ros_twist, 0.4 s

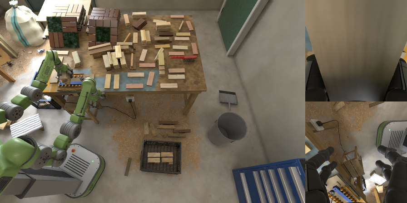R 560 -148 932, 0 0 -100, -100 0 0, 90, tips 18 -53 147, 18 53 147, -18 53 147, -18 -53 147. L 660 263 899, 0 0 -100, -58 81 0, 43, tips 18 29 145, 18 -30 146, -18 -31 146, -18 29 146. Base. Camera 215 -760 2091, 41 18 -89, 44 -90 2

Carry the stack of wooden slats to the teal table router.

right_twist: {linear: {x: 0.000, y: 0.000, z: 0.000}, angular: {x: 0.00, y: 0.00, z: 0.00}}
right_gripper: {position: 0.090}
right_thumb: {thumb_x: 0.000, thumb_y: 0.000, thumb_z: 0.000}
right_index: {index_x: 0.000, index_y: 0.000, index_z: 0.000}
right_middle: {middle_x: 0.000, middle_y: 0.000, middle_z: 0.000}
right_ring: {ring_x: 0.000, ring_y: 0.000, ring_z: 0.000}
left_twist: {linear: {x: 0.000, y: 0.000, z: 0.000}, angular: {x: 0.00, y: 0.00, z: 0.00}}
left_gripper: {position: 0.029}
left_thumb: {thumb_x: 0.000, thumb_y: 0.000, thumb_z: 0.000}
left_index: {index_x: 0.000, index_y: 0.000, index_z: 0.000}
left_middle: {middle_x: 0.000, middle_y: 0.000, middle_z: 0.000}
left_ring: {ring_x: 0.000, ring_y: 0.000, ring_z: 0.000}
cmd_vel: {linear: {x: 0.026, y: 0.047}, angular: {z: -0.009}}
